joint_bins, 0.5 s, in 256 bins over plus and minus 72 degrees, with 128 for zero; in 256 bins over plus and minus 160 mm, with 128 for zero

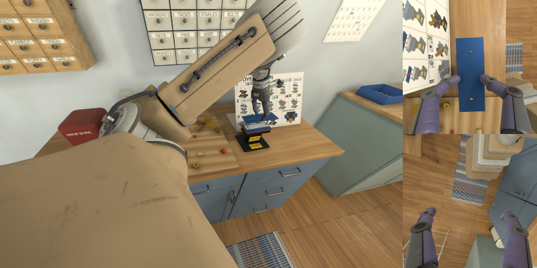R joints 134 27 -94 120 -84 41 94, 295 -182 255, 0 0 -100, 0 100 0, 126, tips 0 -74 146, 0 74 147. L joints 122 -2 121 76 68 21 -86, 507 425 176, 27 -6 -96, -22 -98 0, 37, tips 0 28 145, 0 -26 146. Torso joints 539. Base. Head 65 42. Camera 55 77 520, 31 67 -67, 91 -42 0

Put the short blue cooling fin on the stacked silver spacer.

128 128 128 128 128 128 128 255 128 128 128 128 128 128 127 129 129 127 128 128 129 45 128 128 128 128 128 128 128 128 128 128 128 128
